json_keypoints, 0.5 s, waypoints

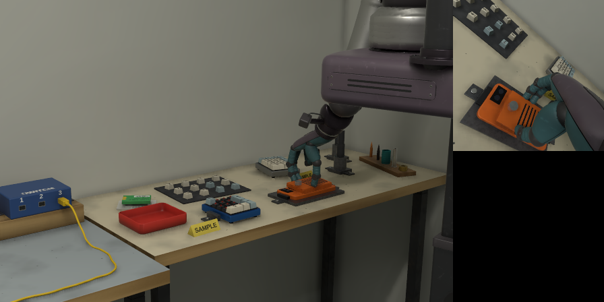R 418 -228 861, -3 0 -100, 98 -21 -3, 45, tips 15 15 124, 24 76 125, 6 76 125, -10 43 56, -22 42 51. Base. Camera -442 1091 1311, 63 -74 -24, -76 -65 0
{"arm": {"points": [421.3, -228.4, 980.9, 386.4, -221.1, 861.8, 450.1, -234.8, 860.1], "thumb": [14.8, 15.5, 124.1], "index": [24.0, 75.5, 125.2], "middle": [6.2, 75.7, 125.0], "ring": [-9.8, 43.3, 55.8], "little": [-21.9, 41.8, 51.3]}, "base": [0.0, 0.0, 0.000]}

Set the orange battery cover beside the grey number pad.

{"arm": {"points": [424.0, -228.7, 976.4, 392.5, -221.9, 858.2, 441.5, -232.7, 855.2], "thumb": [14.4, 15.8, 124.0], "index": [24.0, 73.8, 125.2], "middle": [6.2, 74.2, 124.9], "ring": [-9.9, 43.6, 55.6], "little": [-21.6, 41.8, 51.3]}, "base": [-0.1, 0.1, 0.000]}
